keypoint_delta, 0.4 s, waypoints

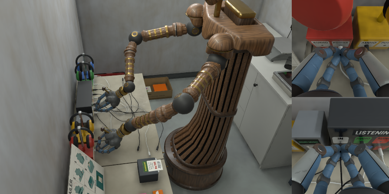R -332 1262 1415, -80 59 -12, 30 57 76, 5, tips 0 -12 179, 13 0 179, 1 12 179, -12 -1 179. L -290 1327 1095, -75 65 -11, -57 -54 63, 6, tips 0 12 179, 13 -1 180, -2 -13 179, -13 -2 179. Base. Camera 1381, 0 63 77, 100 -1 0

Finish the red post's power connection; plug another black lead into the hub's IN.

R497503500501503503497497495t500500500i499500499m488475483r526514481 L493495499499498496492492503t500499500i499500500m496525484r525498484 B500500499
